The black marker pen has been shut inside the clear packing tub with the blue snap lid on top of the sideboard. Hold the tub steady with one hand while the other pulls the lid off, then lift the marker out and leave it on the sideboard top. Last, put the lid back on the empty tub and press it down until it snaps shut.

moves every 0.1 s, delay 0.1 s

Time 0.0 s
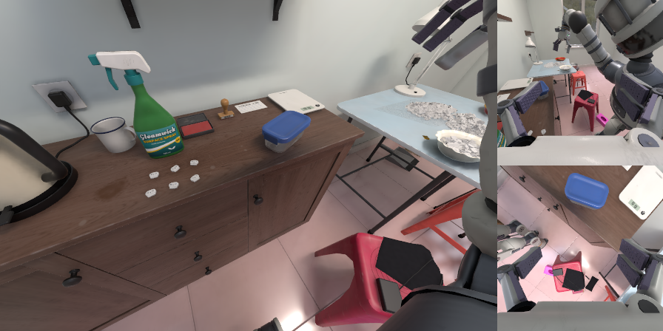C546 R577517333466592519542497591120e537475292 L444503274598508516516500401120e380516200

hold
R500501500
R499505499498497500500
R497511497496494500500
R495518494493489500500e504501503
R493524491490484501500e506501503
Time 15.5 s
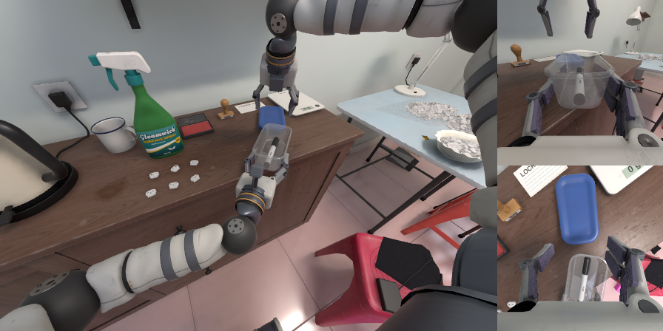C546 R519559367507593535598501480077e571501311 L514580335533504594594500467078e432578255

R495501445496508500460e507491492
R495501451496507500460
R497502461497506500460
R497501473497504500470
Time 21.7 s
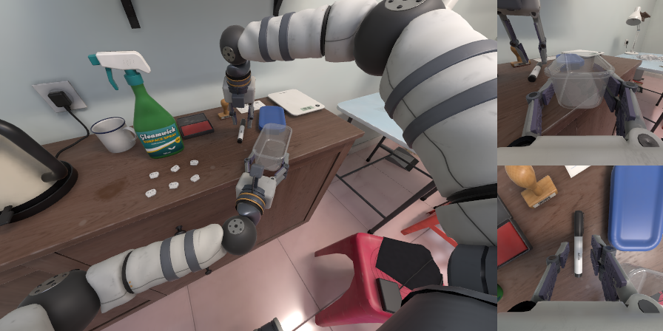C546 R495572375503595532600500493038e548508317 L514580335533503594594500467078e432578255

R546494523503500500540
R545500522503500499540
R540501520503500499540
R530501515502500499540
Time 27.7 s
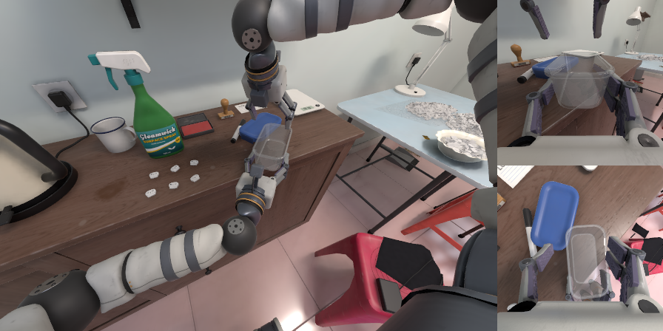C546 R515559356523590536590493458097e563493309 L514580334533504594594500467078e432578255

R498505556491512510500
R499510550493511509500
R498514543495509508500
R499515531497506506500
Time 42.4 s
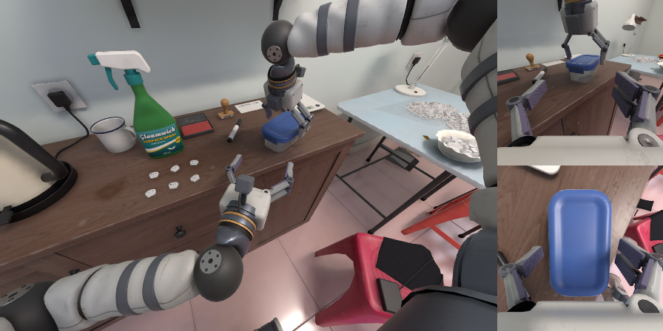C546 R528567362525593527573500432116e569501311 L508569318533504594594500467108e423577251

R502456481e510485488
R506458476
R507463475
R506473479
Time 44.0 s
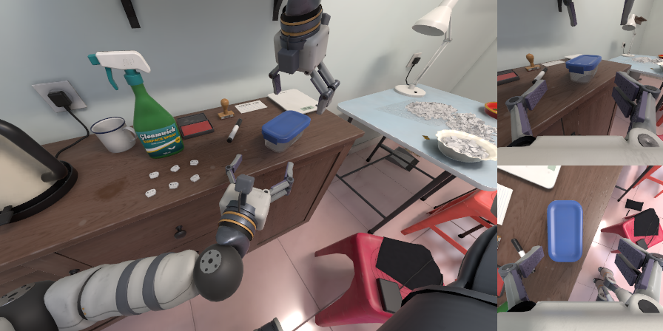C546 R530544349525593527573500432116e576491303 L508569318533503594594500467108e423577251

done
